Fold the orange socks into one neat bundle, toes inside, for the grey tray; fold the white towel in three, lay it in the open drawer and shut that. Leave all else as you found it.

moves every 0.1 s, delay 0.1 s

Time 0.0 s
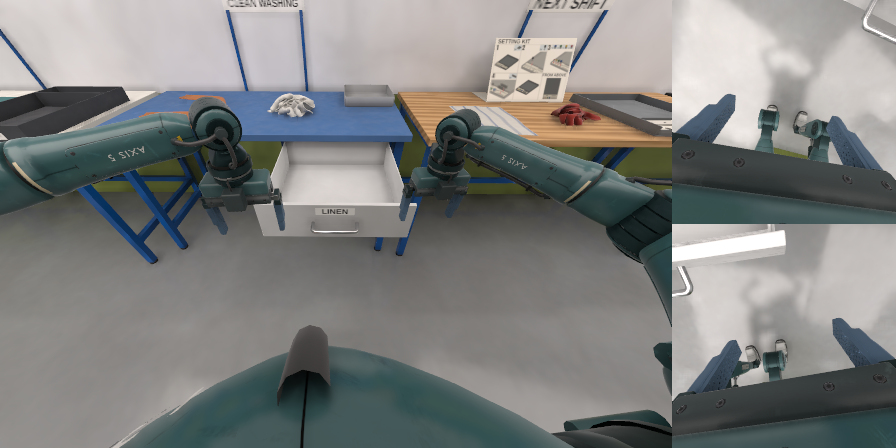C544 R560596355500600500600500510110e609551298 L459586333500600501600500510110e398536289 E494544

hold
E504491
E512470
E520450
E522443
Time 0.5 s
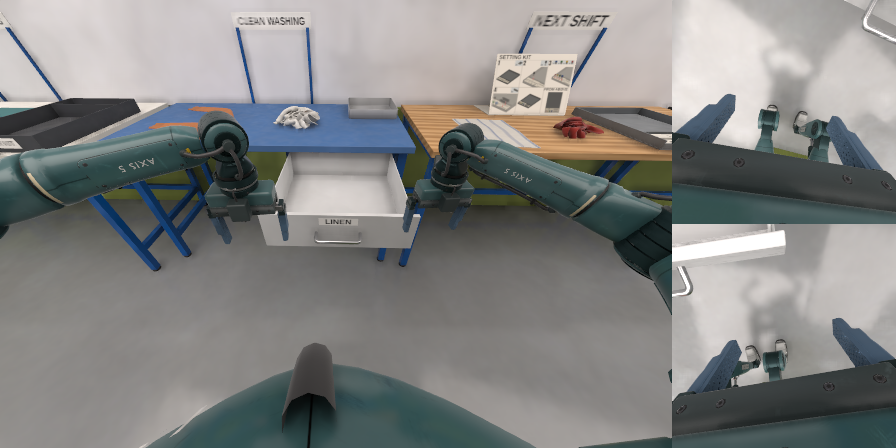C539 R565598351500600500600500505110e612553293 L464588334500600501600500506110e401538292 E497538

E516458
hold
hold
hold
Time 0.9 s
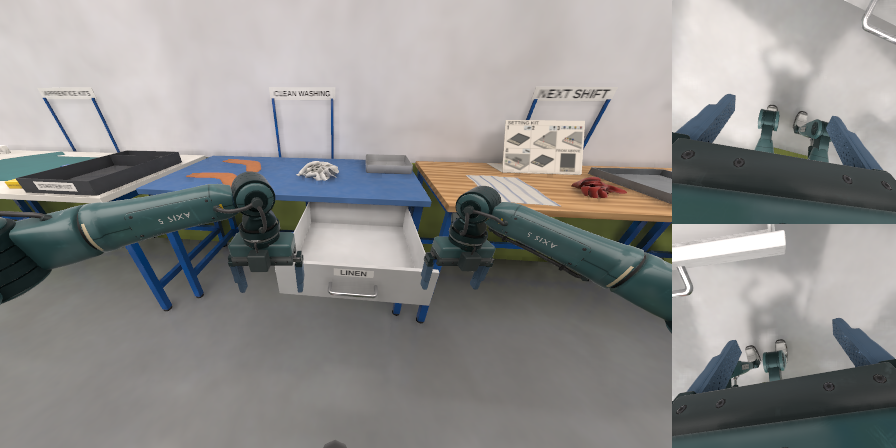C530 R571602347500600500600500500110e615556286 L469591335500600501600500500110e404541297 E500530

hold
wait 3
R500497500 L500497500
R500492500e500492500 L500492500e500492500
R500485500e500484500 L500485500e500485500
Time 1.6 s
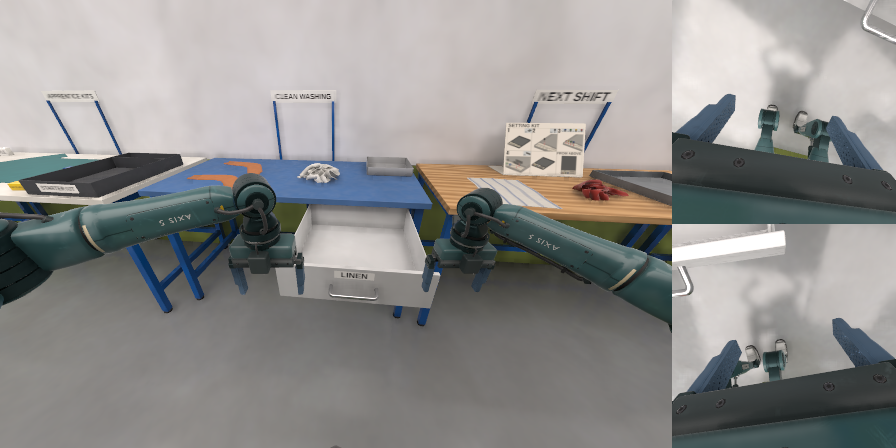C530 R572601346500600500600500500110e615556286 L469591335500600500600500500110e404541297 E500530

R500480500e500480500 L500480500e500480500
R500477500e500479500 L500477500e500478500
R500475500e500478500 L500475500e500477500
R500476500e500477500 L500476500e500477500
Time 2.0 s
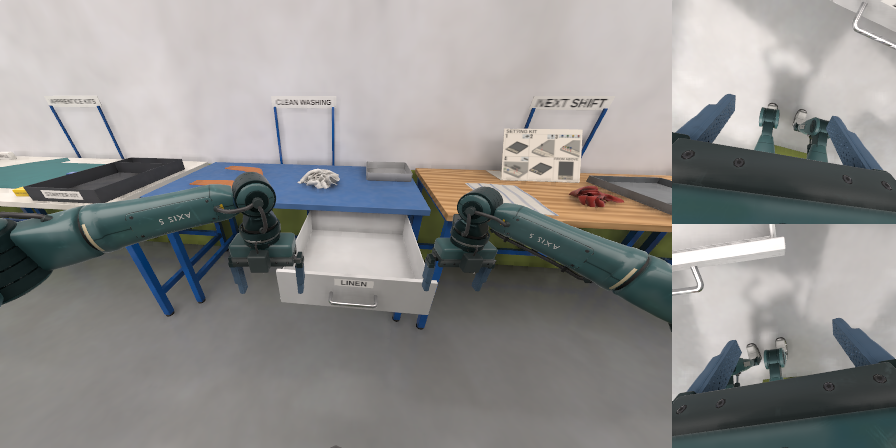C530 R572600346500600501600500500110e615556286 L469590335500600501600500500110e404541297 E500530

R500477500e500478500 L500477500e500478500
R500478500e500478500 L500478500e500478500
R500479500e500478500 L500479500e500479500
R500479500e500478500 L500479500e500478500
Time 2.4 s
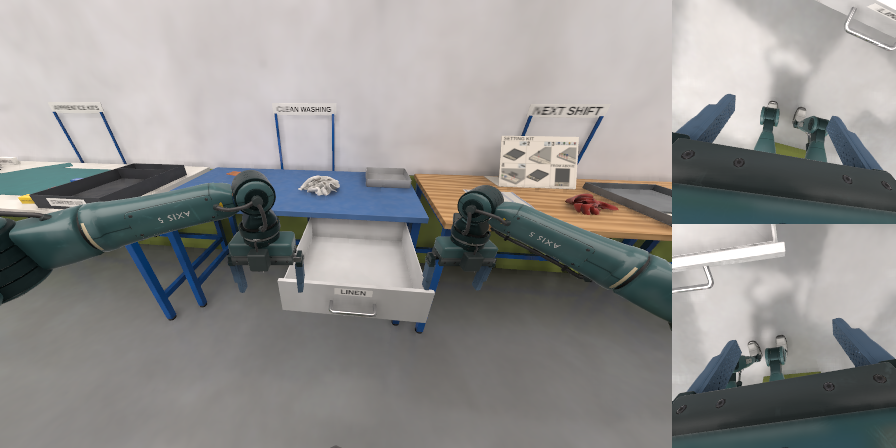C530 R572600346500600500600500500110e615556286 L469590335500600501600500500110e404541297 E500530

R500479500e500478500 L500479500e500478500
R500478500e500478500 L500478500e500478500
R500478500e500479500 L500479500e500479500
R500480500e500480500 L500480500e500480500
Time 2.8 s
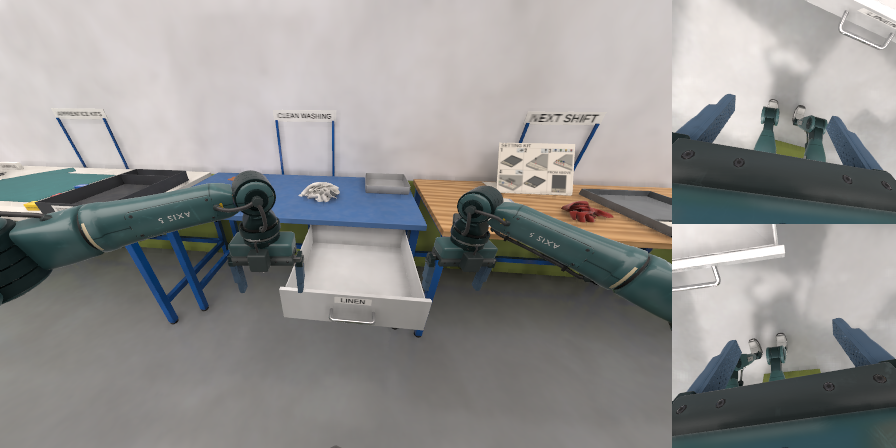C530 R572600346500600500600500500110e615556286 L469590335500600501600500500110e404541297 E500530

R500481500e500480500 L500480500e500480500
R500481500e500480500 L500480500e500480500
R500483500e500481500 L500483500e500481500
R500488500e500484499 L500488500e500484500
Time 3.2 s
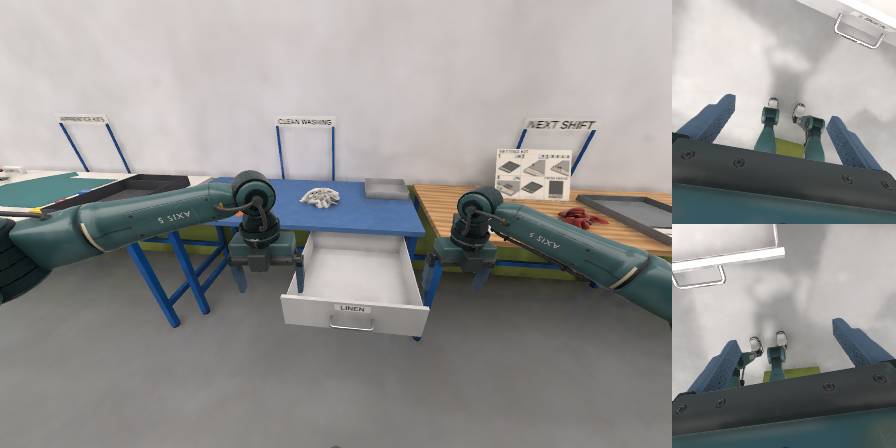C530 R572600346500600500600500500110e615556286 L469590335500600501600500500110e404541297 E500530

R500494500 L500494500
L500499500
hold
hold
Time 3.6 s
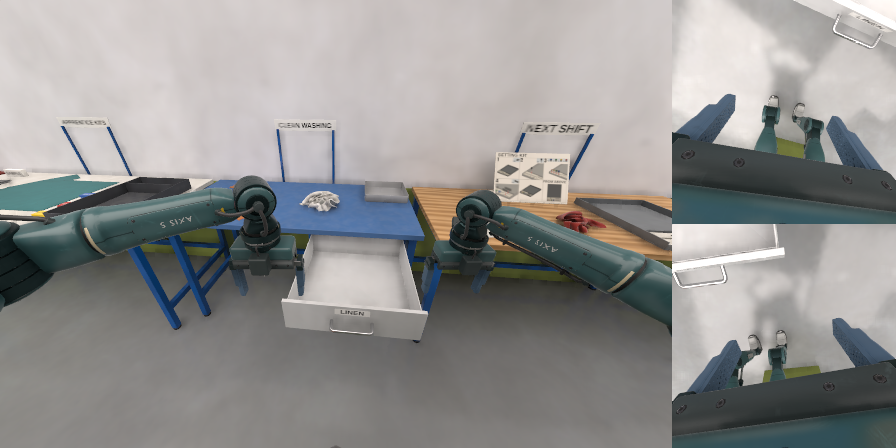C530 R572602346500600500600500500110e615557286 L469592335500600500600500500110e404542297 E500530

hold
hold
L501500500
L503500499499499498500
L507501496498497495500
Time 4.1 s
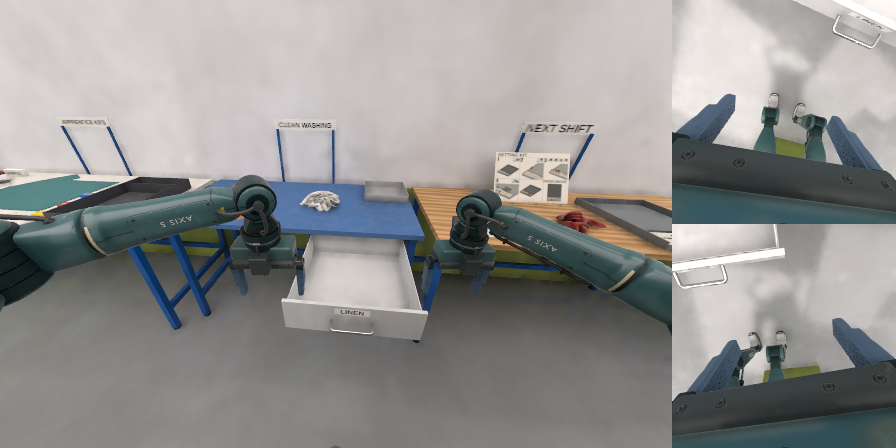C530 R572602346500600500600500500110e615557286 L470592335500600500600500500110e404542297 E500530

L512501494497495492500e497501498
L517501492496493489500e497502498
L521499490494490486500e495506497
L525497488492488483500e493507496
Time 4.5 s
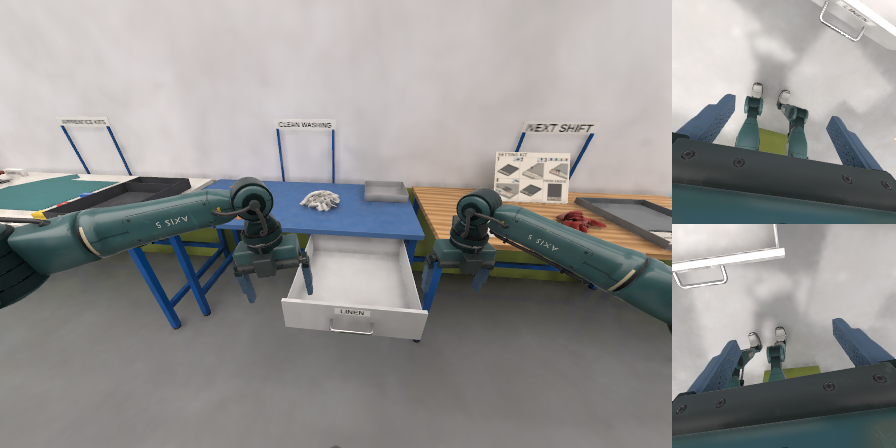C530 R571602346500600500600500500110e615557286 L477592331518598494598483512110e403544296 E500530

L528494487491486481500e492506495
L532490486488483479500e493507495
L533483488485481477500e492508494
L533477489481478475500e491509493
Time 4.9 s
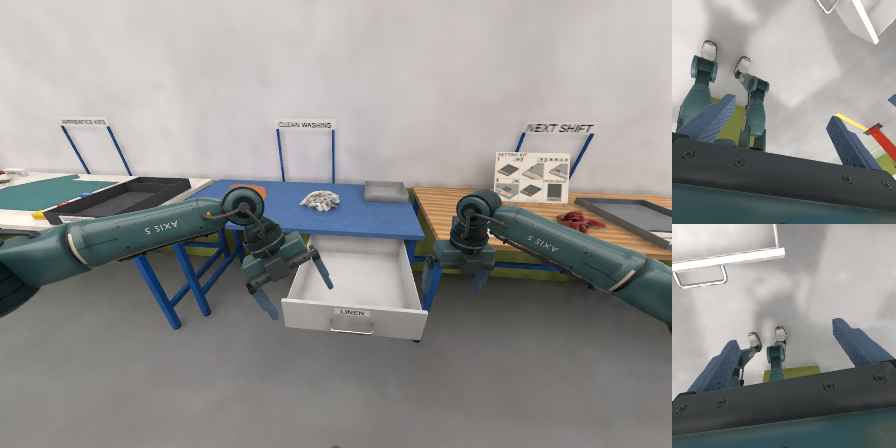C530 R571602346500600500600500500110e615557286 L491587326550586487582459541110e399547293 E500530

L532472492478476473500e489509491
L530464497475474472500e489512490
L525458503471472472500e487512488
L518456509467471472500e488512488
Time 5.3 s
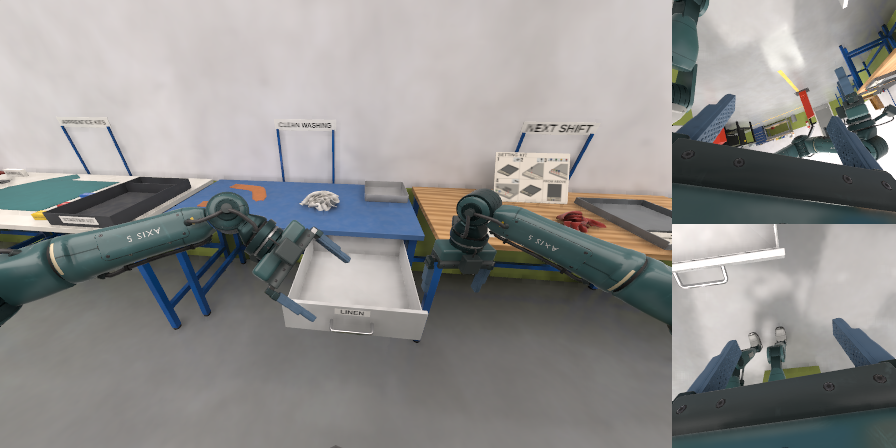C530 R571602346500600500600500500110e615557286 L503575324581557486545455577110e396550291 E500530

L510453518463470471500e489511488
L501453526460470470500e487510486
L490458534457470470500e487510485
L479465541454471470500e488510485
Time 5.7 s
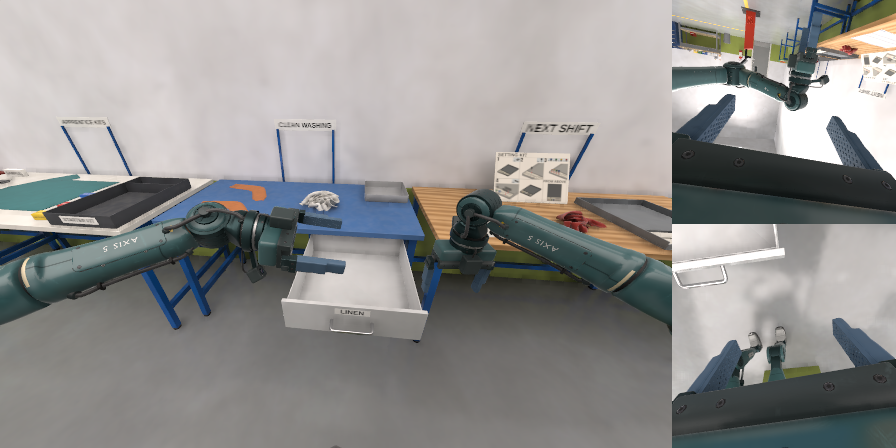C530 R572602346500600500600500500110e615557286 L504552335599508513486511598110e389555283 E500530

L469475545453471469500
L460487547452471469500
L453501545452471469500
L448514542451471469500
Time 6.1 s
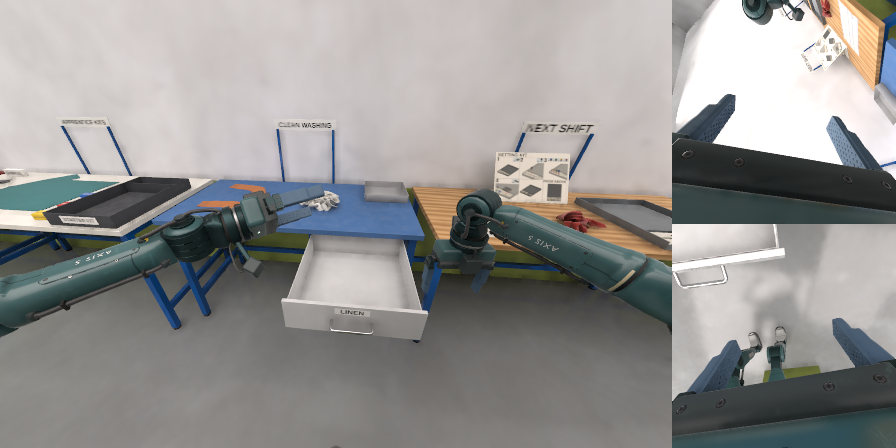C530 R572602346500600500600500500110e615557286 L487546355582490557474581552110e384558276 E500530

L444528535451471469500
L442540525452470470500
L443548514455470473500
L445553503457470475500
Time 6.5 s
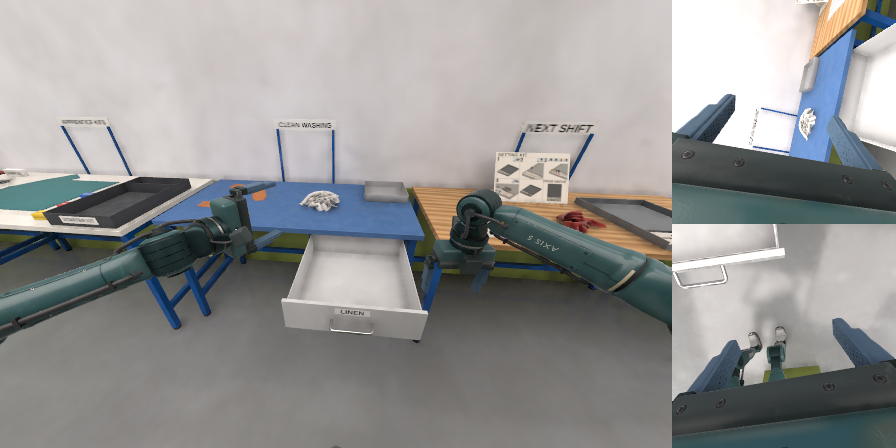C530 R572602346500600500600500500110e615557286 L462563366548514587512597478110e379560269 E500530

L447554492459469476500e492503484
L451553482461469479500e493504485
L454550475463469481500e493500486
L458543469466470483500e494498487
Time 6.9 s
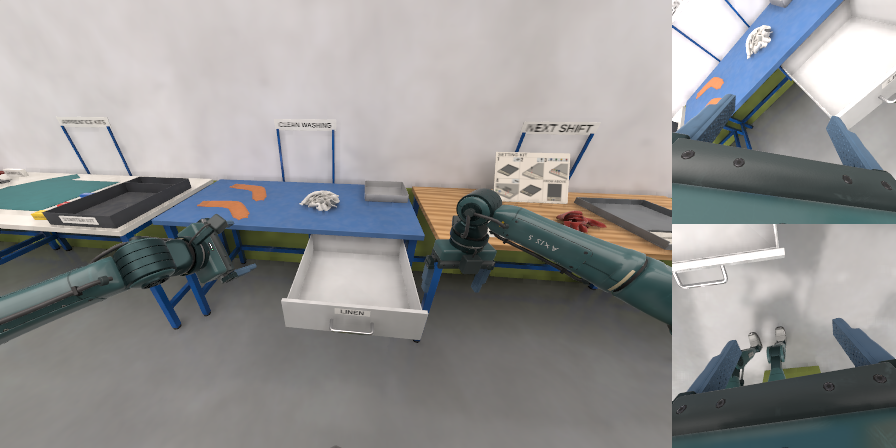C530 R572602346500600500600500500110e615557286 L440586359518555581560559446110e376560262 E500530

L462535466469471486500e495500488
L465527464471472488500e496499490
L469520464474473490500e496498491
L473513466477475492500e497498493
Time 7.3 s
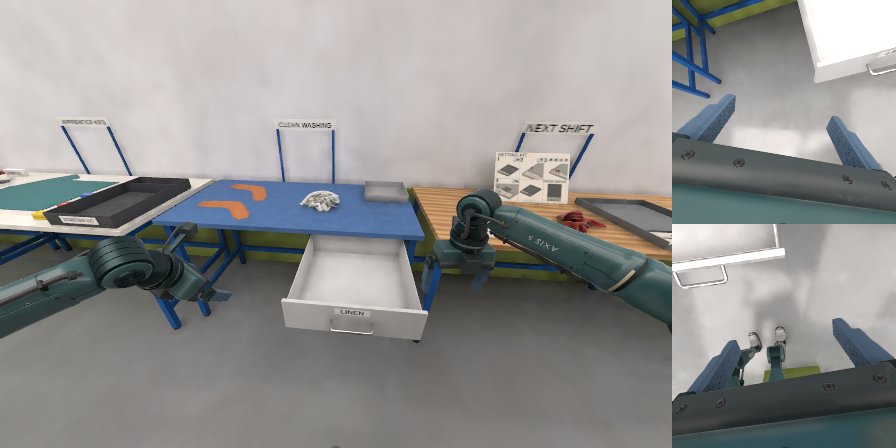C530 R572602346500600500600500500110e615557286 L424599343503584554590522462110e374559256 E500530

L478507469480478493500e497498493
L482503472483481494500e498498494
L485500476485484495500e498499495
L488498479487486496500e499499497
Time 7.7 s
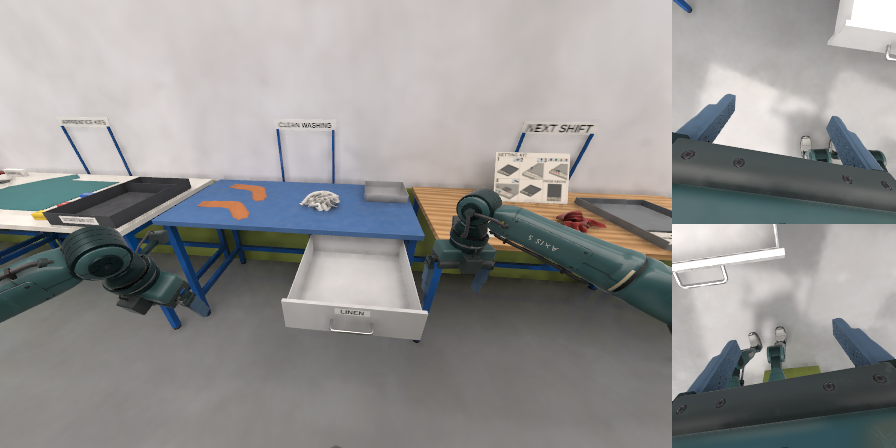C530 R572602346500600500600500500110e615557286 L416601330500595530599504487110e373558253 E500530

L491498483490489497500e499499497
L494498487493493498500e499499497
L496498491495495499500
L498499496
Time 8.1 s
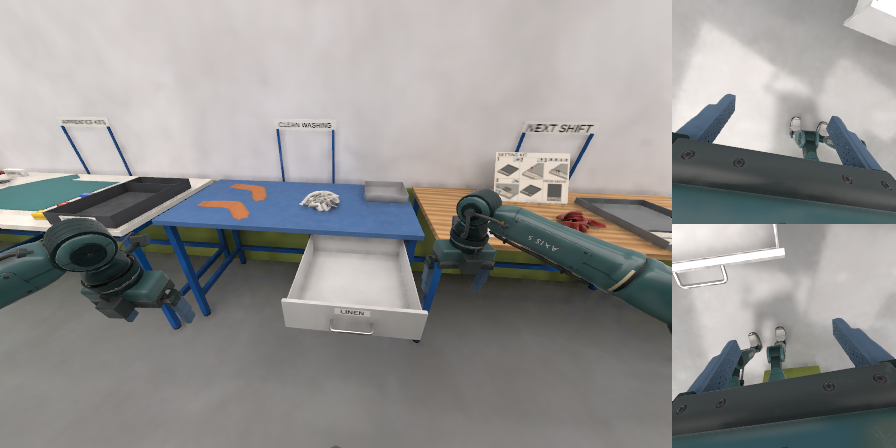C530 R572602346500600500600500500110e615557286 L413600324500598519600500499110e372558252 E500530

hold
L500500500
L500500500
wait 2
R499500499500501501500
R497500498500502502500
R494500498499504504500
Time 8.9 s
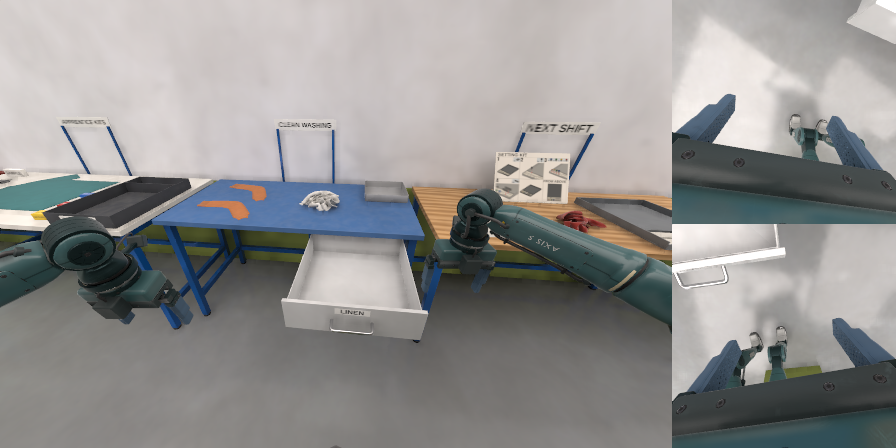C530 R571602346498600501600502498110e615557286 L413600324500598518600500500110e372558252 E500530

R491500496499506506500e503496498
R488500495498508508500e504495497
R486498493498510510500e505498495
R484498492497512512500e505499495
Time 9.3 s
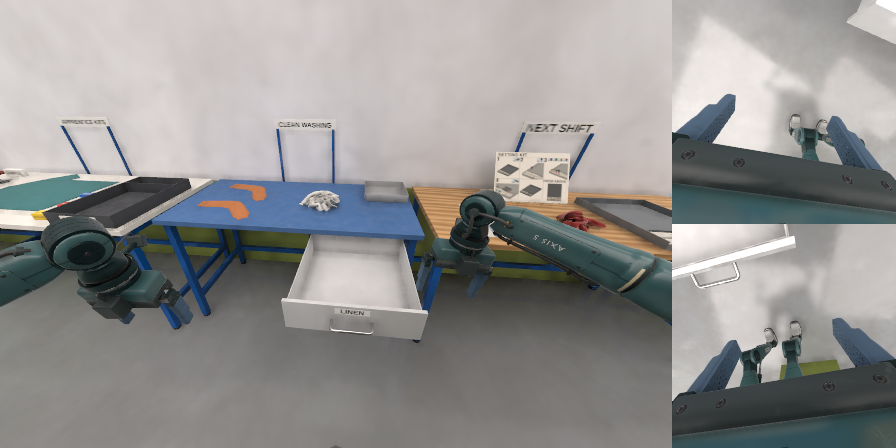C530 R566601344486599499598513486110e617556284 L413600324500598518600500500110e372558252 E500530

R481496491495514513500e506500493
R478494489493516515500e507498492
R476491488491519517500e508498491
R474488488489521518500e508498491
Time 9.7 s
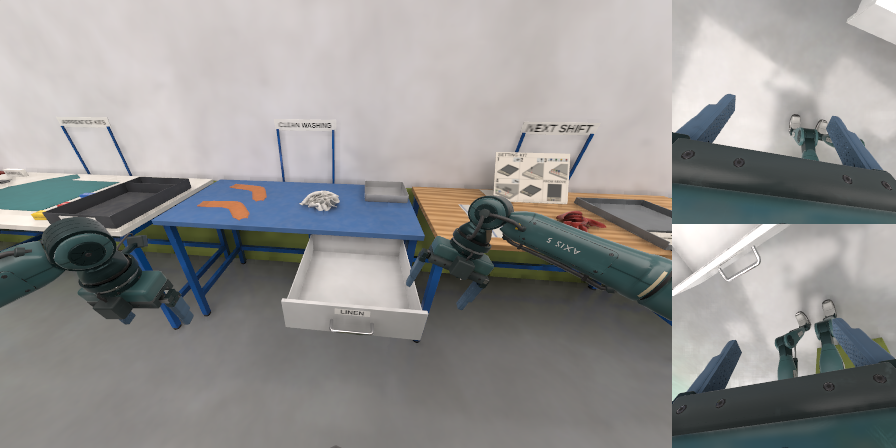C530 R556599339464593495586532460110e620555281 L413600324500598518600500500110e372558252 E500530

R473483487487523519500e508496491
R473479487484524520500e509496489
R474475488480526522500e509498488
R475471490476528523500e510498486
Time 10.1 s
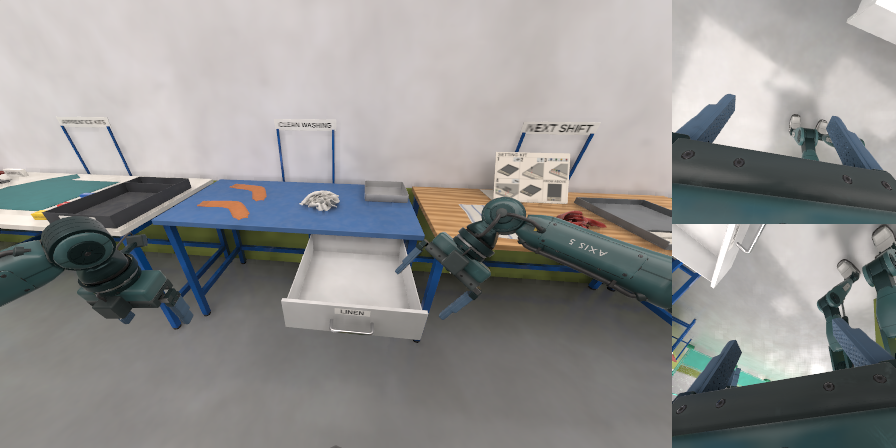C530 R544590334435576494553539425110e624554276 L413600324500598518600500500110e372558252 E500530

R477467492472528523500e509497487
R480464494468528524500e510496485
R485461497464529525500e510496484
R490458502460529526500e510496483
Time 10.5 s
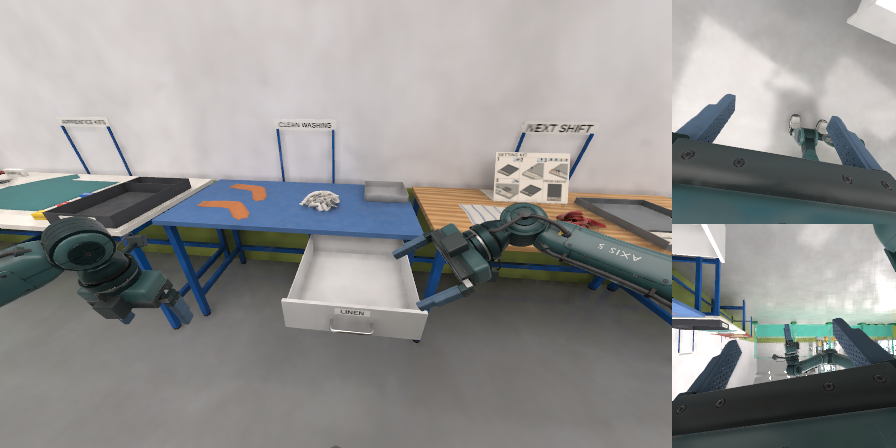C530 R536576331413549498509512401110e627552272 L413600324500598518600500500110e372558252 E500530

R495459506457527526500e508497485
R501459511454527528500e509498482
R507462515450526530500e509498481
R513467519448525531500e508497482
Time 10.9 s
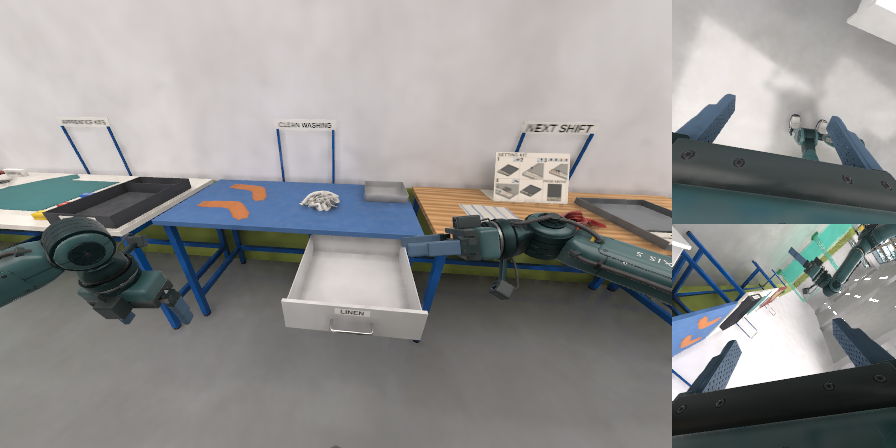C530 R535558335402514517478444420110e631551264 L413600324500598518600500500110e372558252 E500530

R518474524447523533500e507495484
R522482528445523535500e505498486
R524492531445523535500e504499489
R524504533445523535500
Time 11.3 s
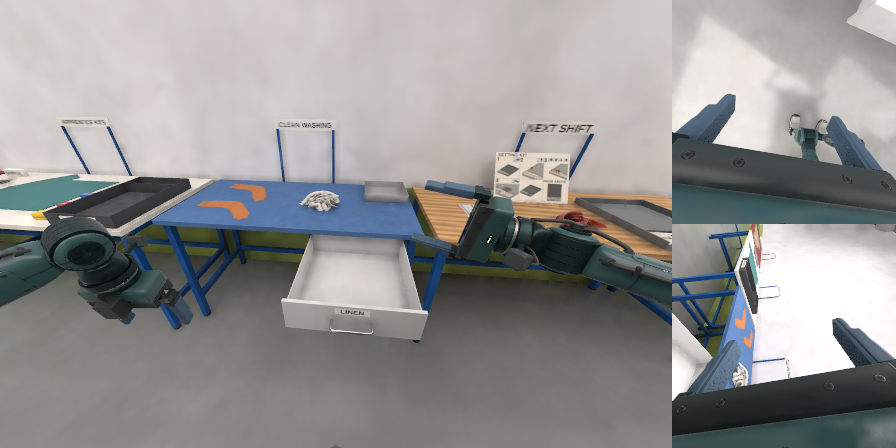C530 R544548346413493550505400496110e634549257 L413600324500598518600500500110e372558252 E500530

R520515531449523532500
R514523526454522526500
R509530520459520521500
R505533514464519517500
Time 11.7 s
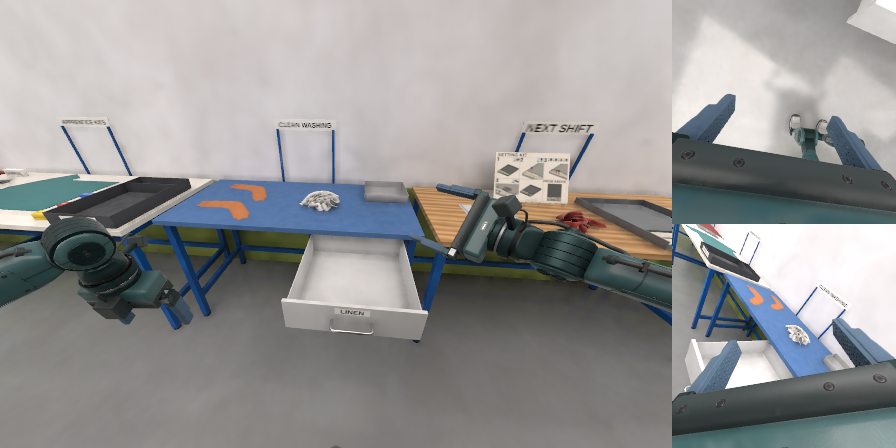C530 R551556358437508577555434552110e634549257 L413600324500598518600500500110e372558252 E500530

R501536508466519514500
R499536502467518510500
R498536496469517508500
R498535490471516506500
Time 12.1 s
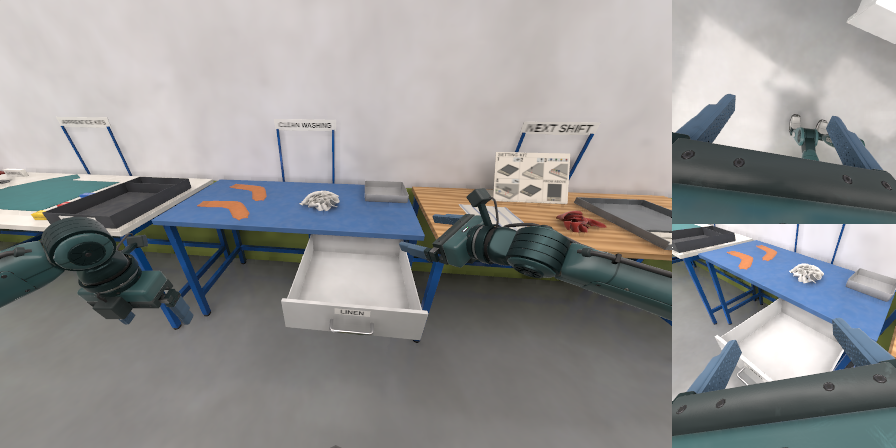C530 R552572361455538580580477556110e631552264 L413600324500598518600500500110e372558252 E500530

R498534485472515504500
R497530481474514502500
R498528477475514501500
R499525475476513500500
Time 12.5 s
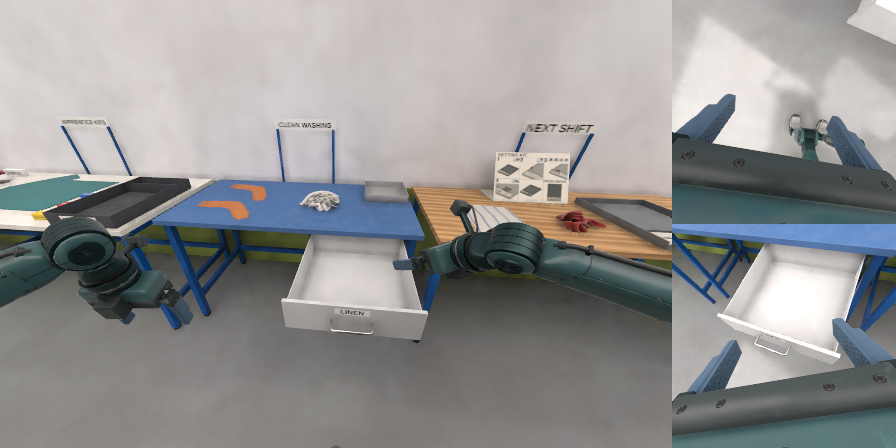C530 R550587352470570565593505537110e627553271 L413600324500598518600500500110e372558252 E500530

R500522474478512498500e492506512
R500518473480511497500e492507511
R501515473482510496500e493504510
R502511475484508496500e493503509
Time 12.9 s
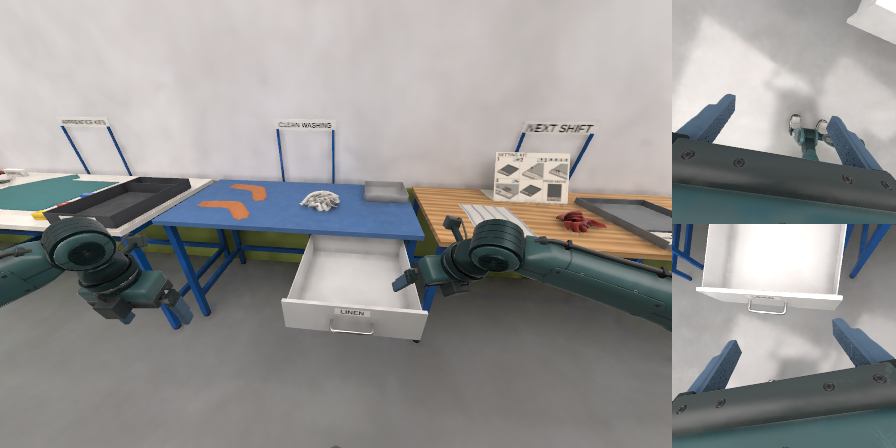C530 R551596340483588544598510518110e623555276 L413600324500598518600500500110e372558252 E500530

R502509476486507495500e494503508
R503507478488507495500e493502508
R503505481489506495500e493502508
R502504483491504496500e496502505
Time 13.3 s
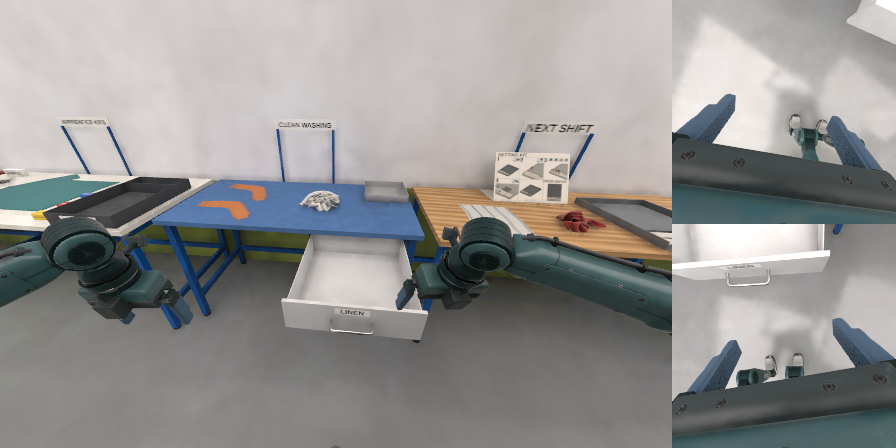C530 R552599330493596527600505506110e621556280 L413600324500598518600500500110e372558252 E500530

R503503486492504496500e497502504
R503501489494503497500e496502504
R501501492496502498500
R501501495497501498500
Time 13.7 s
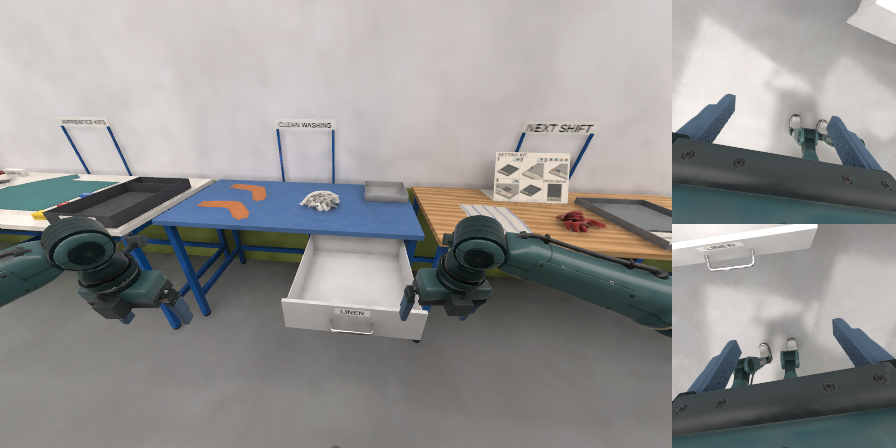C530 R553599325499598519600501501110e619557281 L413600324500598518600500500110e372558252 E500530

R501500498
hold
R500500499
hold
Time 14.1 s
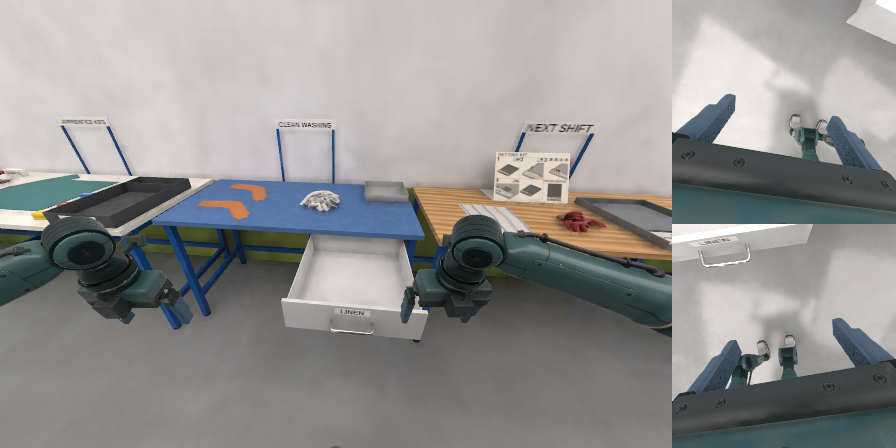C530 R553599324500598517600500501110e619557281 L413599324500598518600500500110e372558252 E500530

R500500500
hold
B503503502
B507507504
B511510505
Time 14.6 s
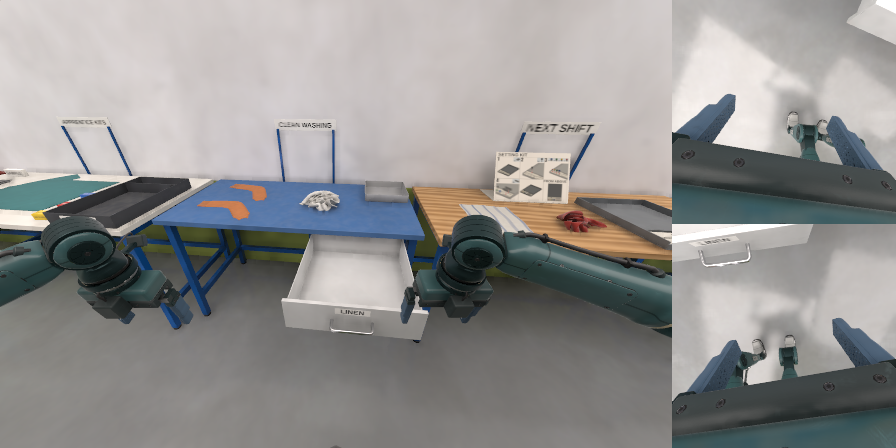C530 R553599324500598517600500501110e618557282 L413599324500598518600500500110e371558252 E500530

B514513507
B517517509
B520520511
B523523512
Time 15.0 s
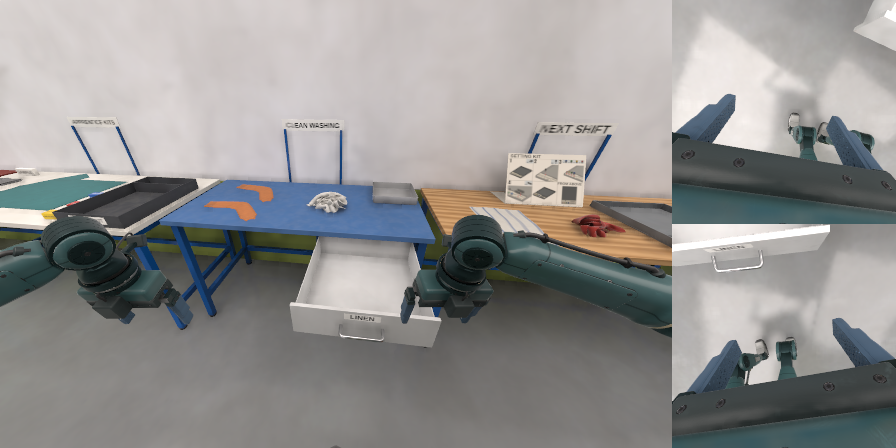C530 R553599324500598517600500501110e617557283 L413599324500598518600500500110e370558252 E500530

B526525513
B529528515
B531530516
B533533518
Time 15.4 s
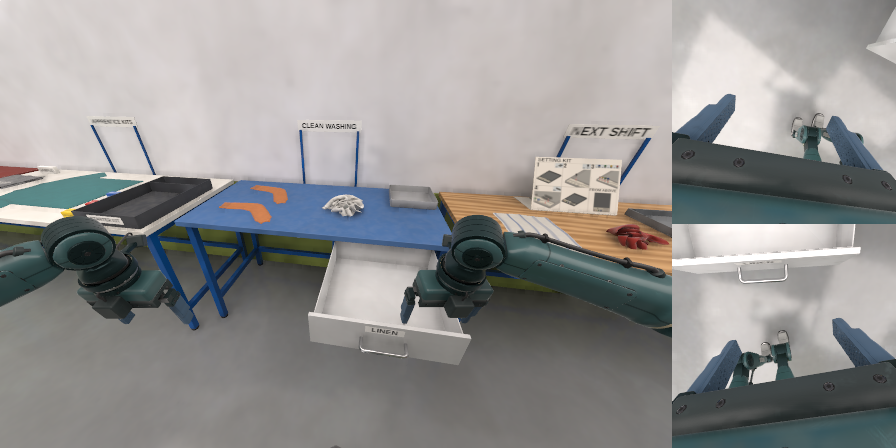C530 R553599324500598517600500501110e619557281 L413599324500598518600500500110e372558252 E500530

B534534519
B536535519
B537536519
B538538520
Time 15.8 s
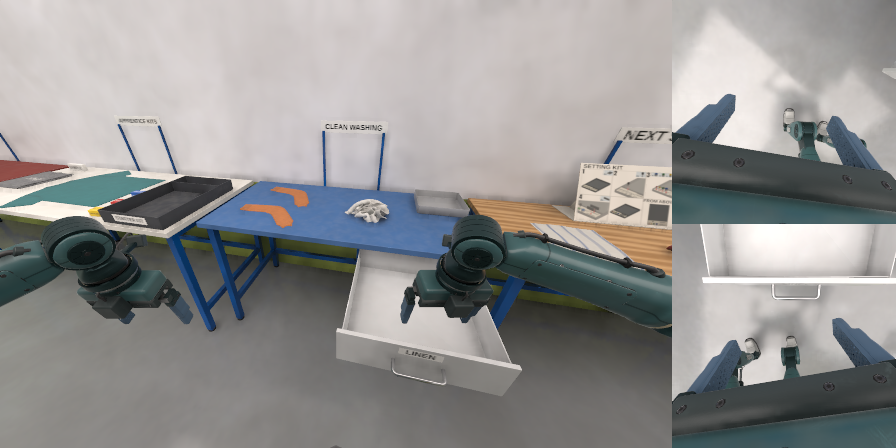C530 R553599324500598517600500501110e616557284 L413599324500598518600500500110e370558253 E500530

B539539521
B539539521
B539538521
B539538521
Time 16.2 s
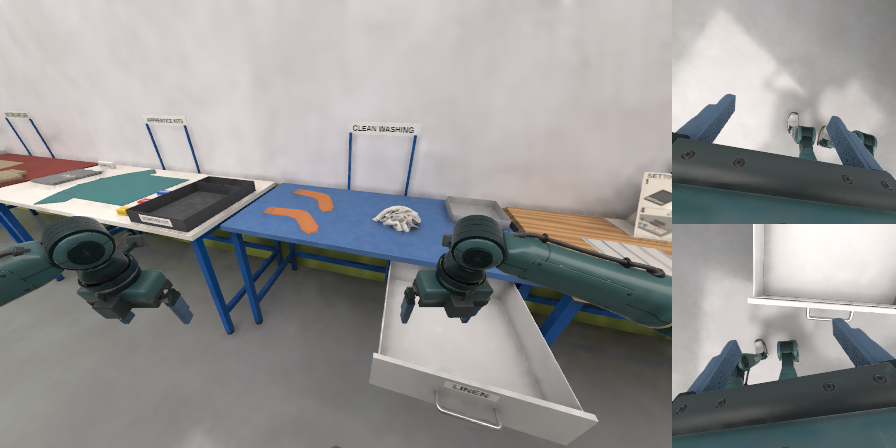C530 R553599324500598517600500501110e619557281 L413600324500598518600500500110e372558252 E500530

B538537520
B537537519
B536536519
B535534518
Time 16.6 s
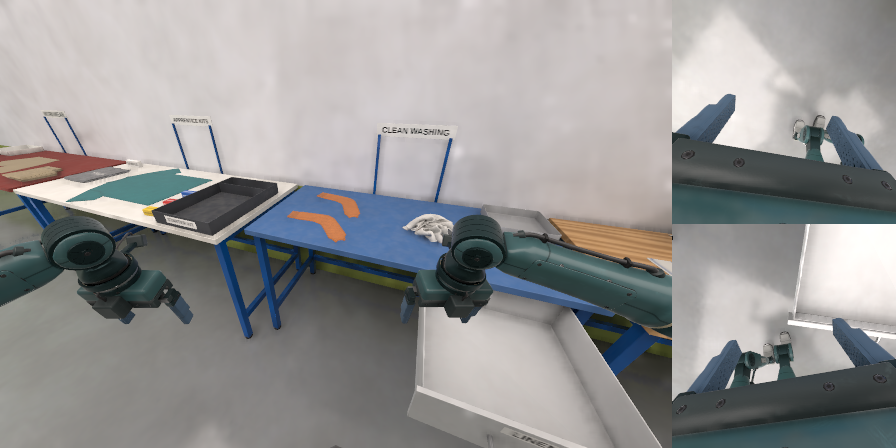C530 R553599324500598517600500501110e617557284 L413599324500598518600500500110e370558253 E500530

B533532517
B530530516
B528527515
B525525514
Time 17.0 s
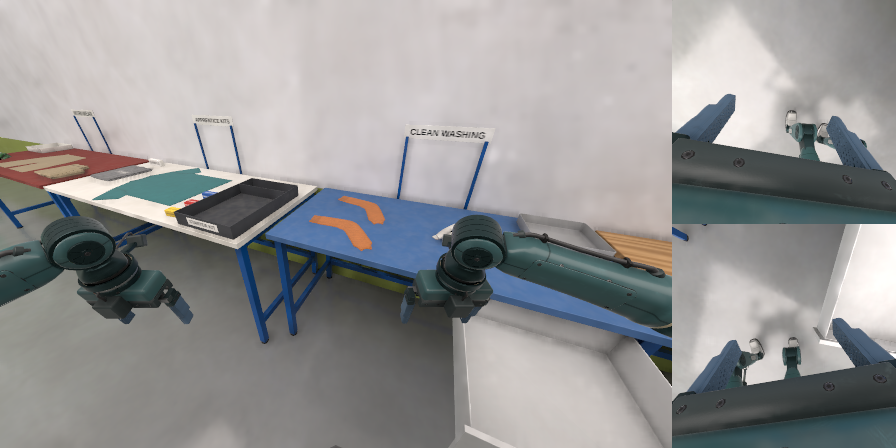C530 R553599324500599517600500501110e617557283 L413600324500598518600500500110e371558252 E500530

B523522512
B520519510
B516516508
B512512507
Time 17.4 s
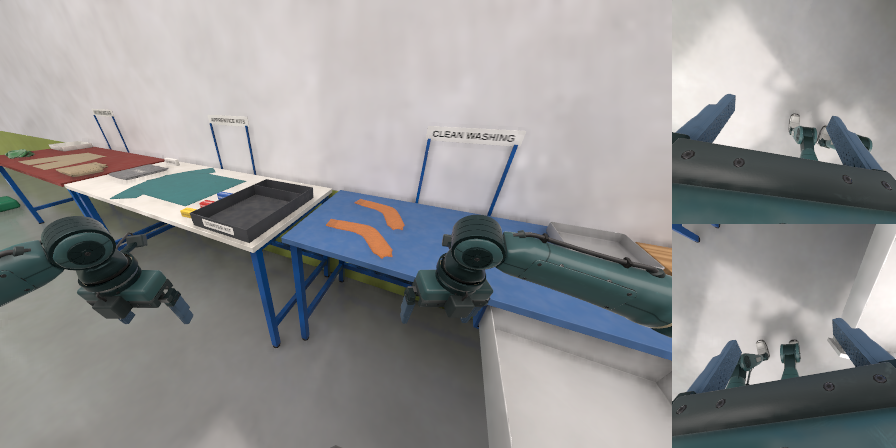C530 R553599324500598517600500501110e619557281 L413600324500598518600500500110e372558252 E500530

B509509505
B506506503
hold
B504499499
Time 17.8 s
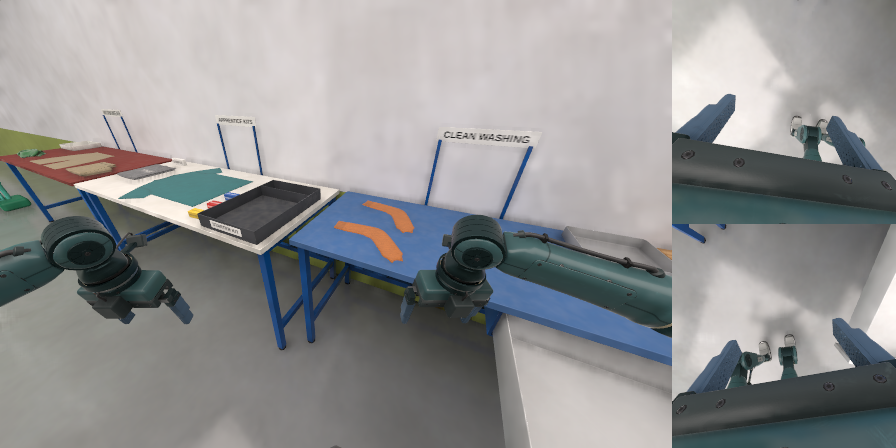C530 R553599324500599517600500501110e619557281 L413600324500598518600500500110e372558251 E500530

B510498496
B517498492
B524498489
B531497487
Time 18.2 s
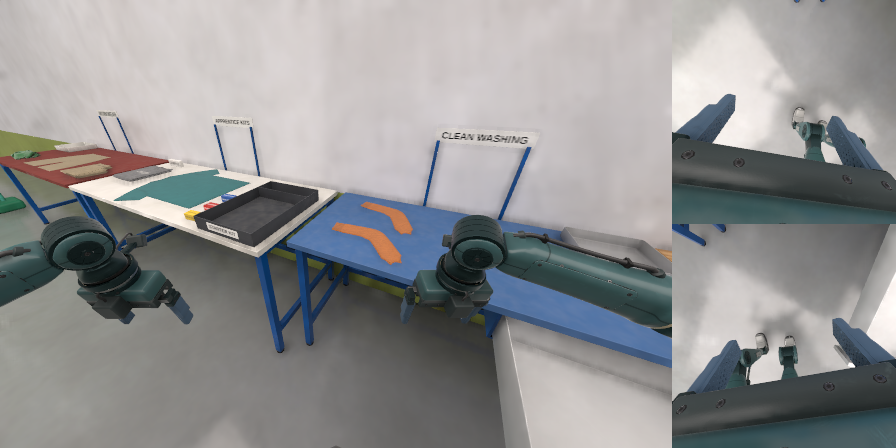C530 R553599324500598518600500501110e619557281 L413599324500598518600500500110e372558252 E500530

B538495484
B543494481
B548494478
B553494476
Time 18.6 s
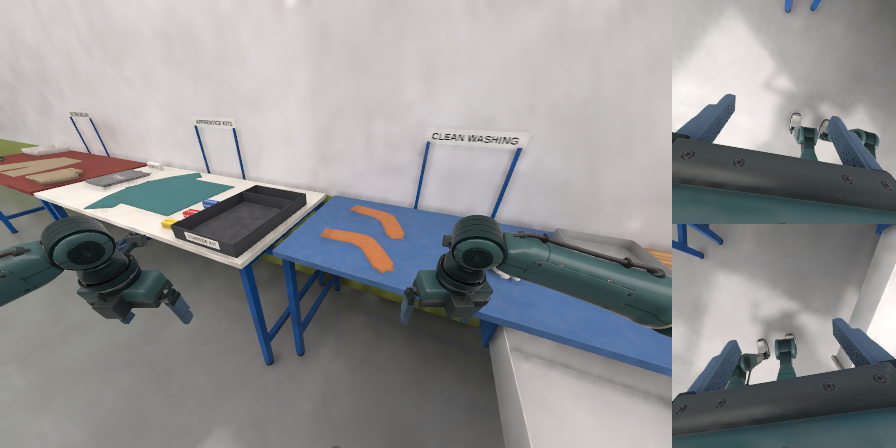C530 R553599324500598517600500501110e620557283 L413599324500598518600500500110e373558256 E500530

B558493475
B561492473
B564491471
B567490470
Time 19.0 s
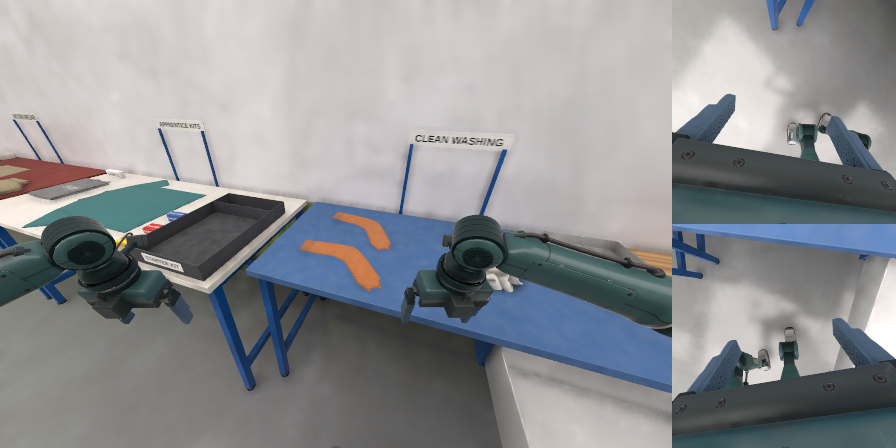C530 R553599324500598517600500501110e620557284 L413599324500598518600500500110e373558257 E500530

B568490470
B569491469
B570491469
B569490469
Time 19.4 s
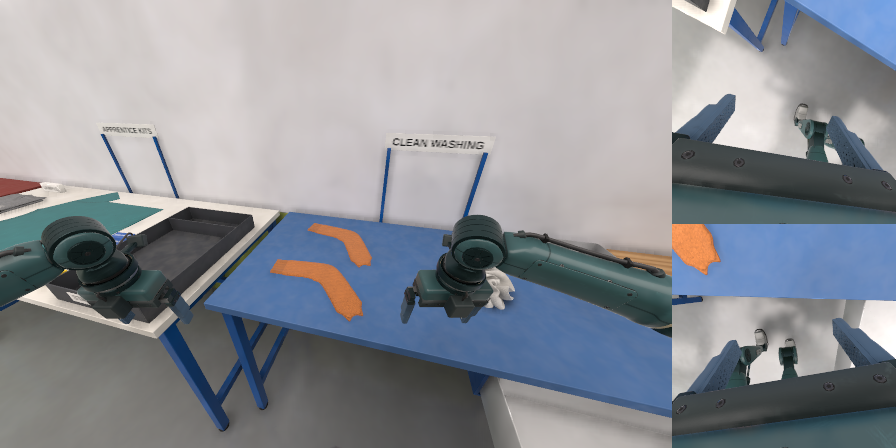C530 R553599324500598517600500501110e620557284 L413599324500598518600500500110e373558257 E500530

B568490470
B567491470
B564492471
B561492473
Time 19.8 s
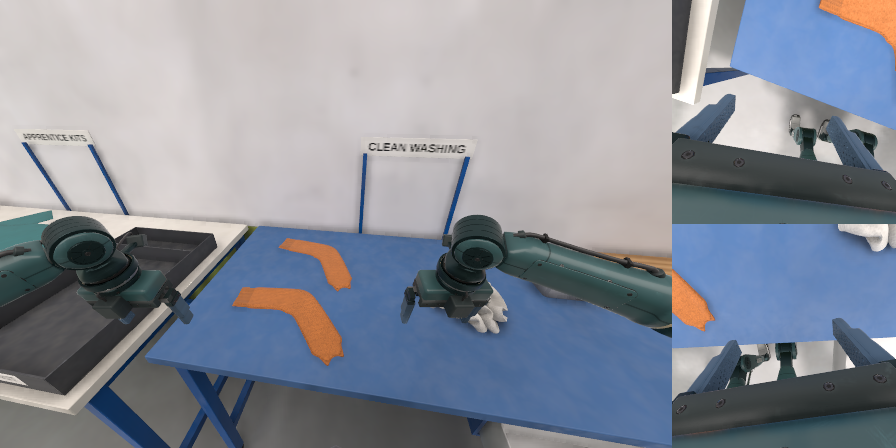C530 R553600324500599517600500501110e620557283 L413600324500598518600500500110e373558256 E500530

B558492474
B553493477
B548494479
B543495481
